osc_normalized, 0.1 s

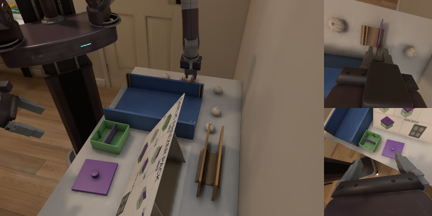R 391 -165 245, 10 67 -73, 98 -19 -4, 94. L 239 519 85, -21 22 -95, 71 71 1, 30. Base. Camera 1029 -83 751, -65 36 -67, 49 87 -2

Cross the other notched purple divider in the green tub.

[0.000, 0.000, 0.000, 0.000, 0.000, 0.000, -1.00, -0.007, 0.012, -0.048, -0.014, 0.002, -0.002, 0.36, 0.000, 0.000, 0.000]
